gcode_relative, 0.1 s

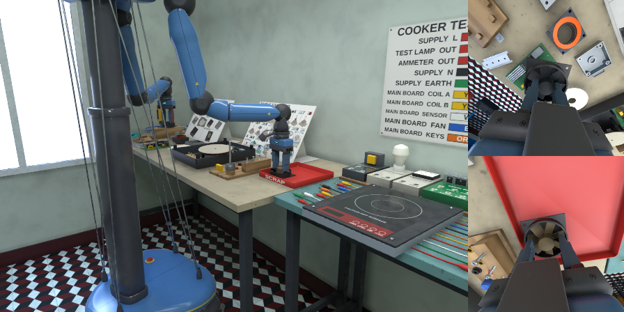R 362 -466 40, -1 1 -100, -25 -97 0, 50. L 440 398 157, -2 -1 -100, 46 -89 -1, 31. Base. Camera -730 -1200 412, 72 65 -24, 67 -74 -2

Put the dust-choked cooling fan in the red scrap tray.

T1 G91 G1 X0.1 Y0.0 Z3.3
T2 G91 G1 X0.0 Y0.0 Z0.0 A0.0 B0.0 C0.0 S19.9
